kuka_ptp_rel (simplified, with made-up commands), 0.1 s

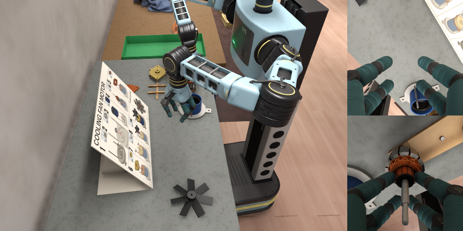R joints 100 45 -109 136 -86 71 38, 280 -91 82, -13 11 -99, -64 -77 1, 22, tips 19 -19 131, 19 19 132, -19 7 131, -19 -11 131. L joints 116 63 -107 119 -77 90 12, 411 236 186, 0 0 -100, 74 -67 0, 32, tips 19 24 131, 19 -24 131, -19 -24 131, -19 24 131. Torso joints 716. Base. Camera 528 922 866, -10 -70 -70, -98 17 -3

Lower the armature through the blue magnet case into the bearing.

R: GRIP(20.0)
R: SET_thumb({thumb_x 0.0, thumb_y 1.2, thumb_z -0.8})
R: SET_index({index_x 0.0, index_y -1.2, index_z -0.8})
